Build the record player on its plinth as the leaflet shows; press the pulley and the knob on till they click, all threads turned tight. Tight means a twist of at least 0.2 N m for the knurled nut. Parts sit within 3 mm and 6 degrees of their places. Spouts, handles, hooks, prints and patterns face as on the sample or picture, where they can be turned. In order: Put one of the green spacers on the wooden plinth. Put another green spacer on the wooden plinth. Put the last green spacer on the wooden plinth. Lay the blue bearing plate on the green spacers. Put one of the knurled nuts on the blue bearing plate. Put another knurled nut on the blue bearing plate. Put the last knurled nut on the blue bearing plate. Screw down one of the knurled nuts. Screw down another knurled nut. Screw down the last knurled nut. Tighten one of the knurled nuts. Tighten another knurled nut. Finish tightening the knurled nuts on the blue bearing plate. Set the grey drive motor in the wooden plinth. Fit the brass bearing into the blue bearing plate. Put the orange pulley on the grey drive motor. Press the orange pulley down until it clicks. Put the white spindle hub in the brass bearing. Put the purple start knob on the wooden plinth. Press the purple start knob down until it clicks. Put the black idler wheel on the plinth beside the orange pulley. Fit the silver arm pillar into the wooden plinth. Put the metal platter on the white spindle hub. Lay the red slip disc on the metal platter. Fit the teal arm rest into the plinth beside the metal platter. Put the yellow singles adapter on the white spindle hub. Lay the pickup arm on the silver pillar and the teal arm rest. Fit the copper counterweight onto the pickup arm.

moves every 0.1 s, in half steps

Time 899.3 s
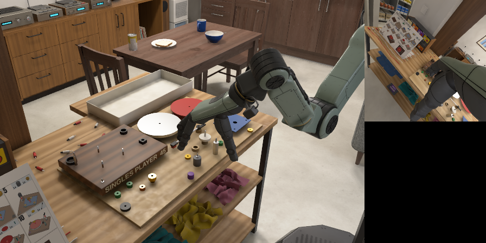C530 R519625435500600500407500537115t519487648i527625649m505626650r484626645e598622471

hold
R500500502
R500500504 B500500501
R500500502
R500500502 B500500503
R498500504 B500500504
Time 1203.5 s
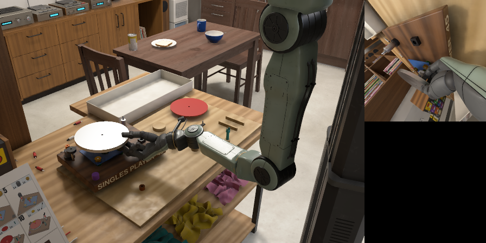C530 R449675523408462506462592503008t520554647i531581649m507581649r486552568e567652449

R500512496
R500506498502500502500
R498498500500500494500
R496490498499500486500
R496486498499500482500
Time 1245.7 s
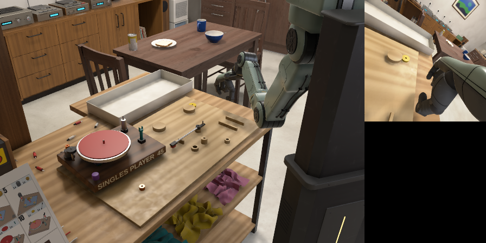C530 R548692638500600500447501585028t522524629i521591632m508552590r487548580e580653532

R398520525500466500500
R398520525502466502500t499500500
R406518521502468502500
R412516520502470502500
R425512517502474502500
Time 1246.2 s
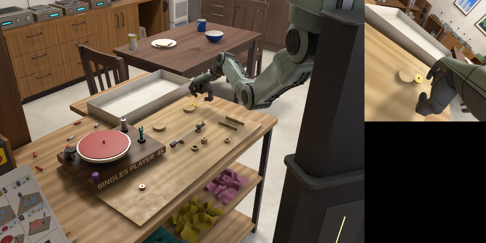C530 R521698644501600500423501563027t521524629i522589630m508552590r487548580e570640545

R441510514500480502500t501500500
R465506510500488502500
hold
hold
R502500500
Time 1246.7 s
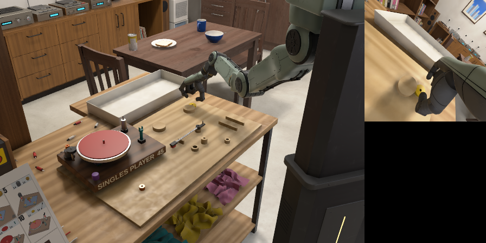C530 R513699646500600500417500555027t522524629i522589630m508552590r487548580e565633551

hold
hold
hold
hold
R502516502
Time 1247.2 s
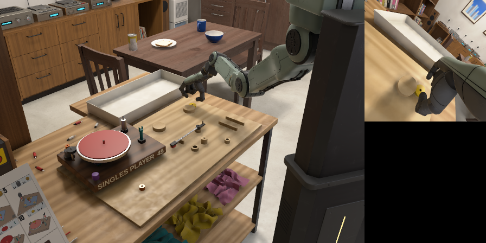C530 R513699646500600500417500555027t522524629i522589630m508552590r487548580e565633551

R504532504
R504536504
R502532504
R500528502502500500500
R500522500
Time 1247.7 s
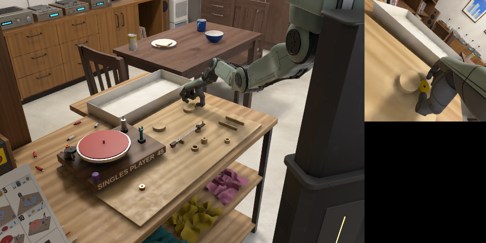C530 R513708647500600500417500555027t522524629i522589630m508552590r487548580e565629554

R500512500
hold
hold
Rt500502500i500498500
Rt500505500i500495500
Rt500505500
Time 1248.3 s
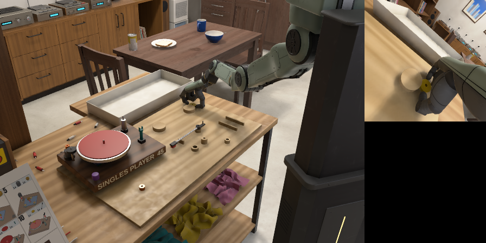C530 R513710647500600500417500555024t522526629i522586630m508552590r487548580e565628555

Rt500504500i500495500
Ri501495501
Rt500498500i500499500
Rt500500499i500498499m500500498r500500499
Rt500504498i500497498m500500496r500500496
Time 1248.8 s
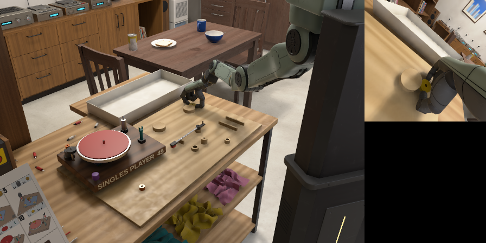C530 R513710647500600500417500555021t522527629i523583630m508552589r487548580e565628555

Ri501496498
Rt501506499i501494499m500500496r500500496
Ri501494499m500500496r500500497
Rm500500496r500500497
R500494500m500500496r500501497
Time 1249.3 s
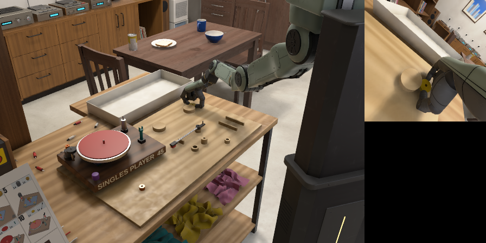C530 R513710647500600500417500555018t522529629i523582630m508553582r487548574e565628555

R498472498m500500496r500501497
R494450494
R485442479t500506498i501494498m500500497r500501497
R478442466
R473442460498498500500m500501498r500501498
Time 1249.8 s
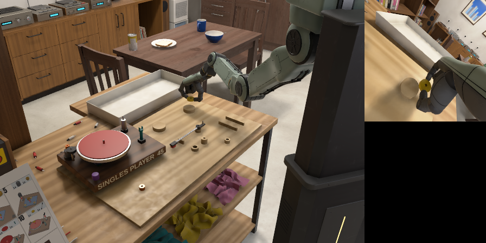C530 R510697643500600501417499555018t522530629i523582630m508553577r487550569e565637548

R465434451
R458430441498496500500t501505498r500502499
R453434434
R447444428500496500500
R443460422
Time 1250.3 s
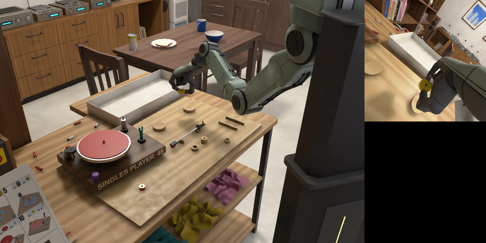C530 R499679626500600501415499553018t523530629i523582630m508554576r487552568e561644538

R442476418498496498500
R440488416
R438496415498496500500
R438500415498496500500
R438500413498496500500
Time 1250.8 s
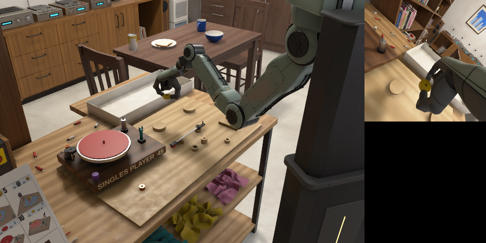C530 R482676603500600501414500551018t523530629i523582630m508554576r487552568e555651525

R440500414498496502500
R440500416498496502500
R440500416500496500500
R440500416500496500500
R438500415498494500500
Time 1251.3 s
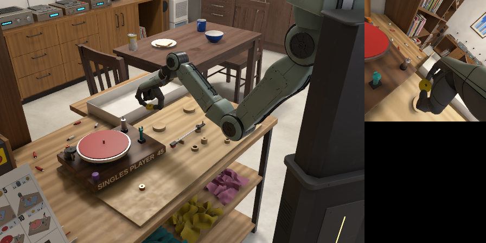C530 R465676578500600501412500548018t523530629i523582630m508554576r487552568e550655513

R438500415
R440500416500496500500
R440500416500496502500
R440500416498496502500
R440500414498496500500
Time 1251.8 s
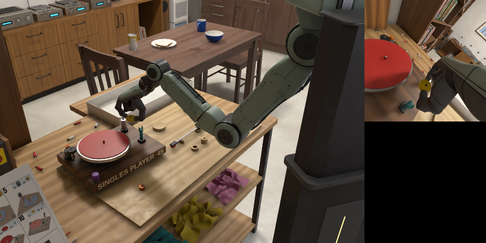C530 R448676554500600500410500544018t523530629i523582630m508554576r487552568e544655504

R440500414500496500500
R440500416500496500500
R440498418500496502500
R445498422500496502500
R458500439
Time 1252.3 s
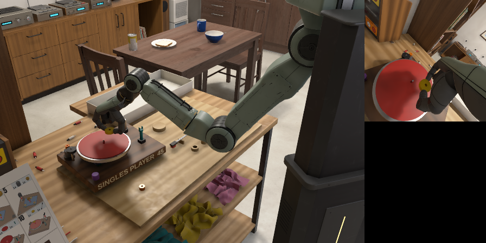C530 R432676531500600500409500541018t523530629i523582630m508554576r487552568e535653496

R471500460
R485498481
hold
hold
R502500500
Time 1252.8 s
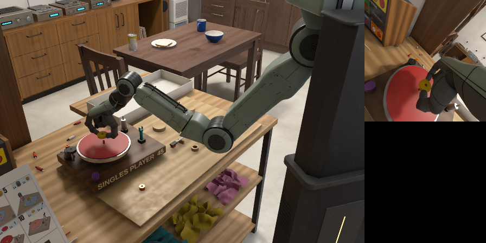C530 R428676525500600500409500541018t523530629i523582630m508554576r487552568e533652494

hold
R500504500
R500516502500498500500
R502526502
R502526500
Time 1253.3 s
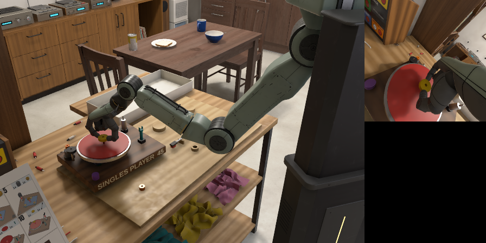C530 R428680526500600500408500540018t523530629i523582630m508554576r487552568e534653493

R500518500
hold
hold
R500510500
R500518500
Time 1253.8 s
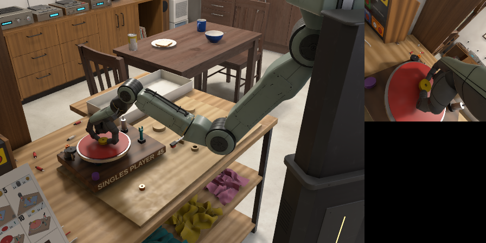C530 R428683526500600500408500540018t523530629i523582630m508554576r487552568e535653493

R502514500
hold
hold
R500500500t500502500i500497499
Rt500500501i500499500
Rt500499500i500501500
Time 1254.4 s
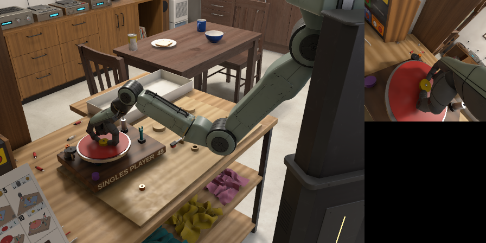C530 R428684526500600500408500540020t523529629i523583631m508554576r487552568e536654493

hold
Rt500499499i500501500
R500496500t500498500i500501500
R502482500t500495501i500505500
R506466504t500495500
R525462516t500498500m500499504r500498504
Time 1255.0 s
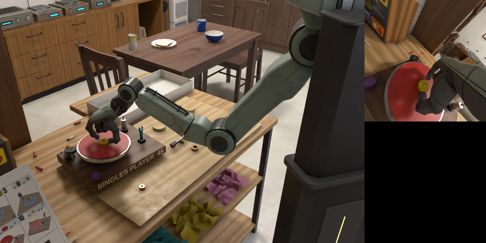C530 R429680526500600500408500540027t523524629i523587631m508554576r487552568e535653493

R544470525m500500507r500499506
R544482525i499500500m500500507r500499506
R533488518m500500507r500499506
R517494511m500499506r500498505
R504500502500500498500m500499505r500498504
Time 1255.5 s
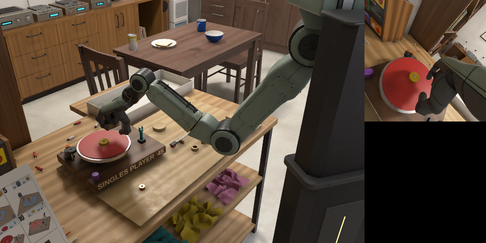C530 R438675531499600500408499540027t523524629i522588630m508553587r487549577e540655495

Rr500499503
hold
hold
Rt500498504i500504506m500500505
Rt500489515i501515517m499506526
Rt500475519i504528518m498532550
